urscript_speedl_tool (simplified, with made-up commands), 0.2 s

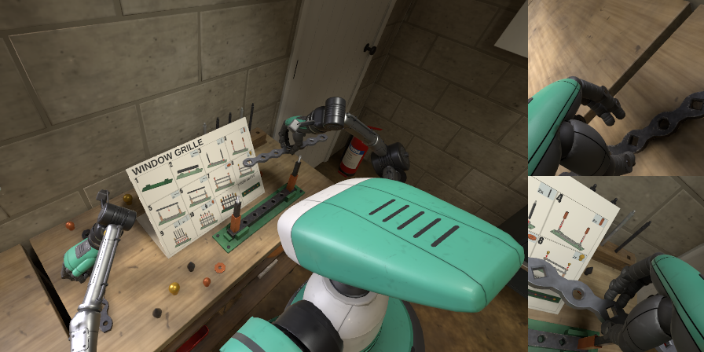R 159 545 666, -1 100 3, -50 -3 87, 21, tips 13 29 124, 24 64 125, 5 66 125, -10 42 56, -20 37 58. L -352 766 340, 0 100 2, 86 -1 51, 39, tips 14 -20 124, 24 -74 126, 6 -74 126, -10 -40 66, -22 -40 59. Base. Camera 815, 11 71 69, 99 -15 0

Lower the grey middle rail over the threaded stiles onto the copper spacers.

right: speedl(in_tool([0.172, -0.074, 0.067, -0.02, -0.01, -0.63]), a=5)
right: rq_move(237)
right: set_thumb([0.000, 0.000, 0.000])
right: set_index([0.000, 0.000, 0.000])
right: set_middle([0.000, 0.000, 0.000])
right: set_ring([0.000, 0.000, 0.000])
right: set_little([0.000, 0.000, 0.000])
left: speedl(in_tool([0.000, 0.000, 0.000, 0.00, 0.00, 0.00]), a=5)
left: rq_move(150)
left: set_thumb([0.000, 0.000, 0.000])
left: set_index([0.000, 0.000, 0.000])
left: set_middle([0.000, 0.000, 0.000])
left: set_ring([0.000, 0.000, 0.000])
left: set_little([0.000, 0.000, 0.000])
set_base([0.000, 0.000, 0.00])
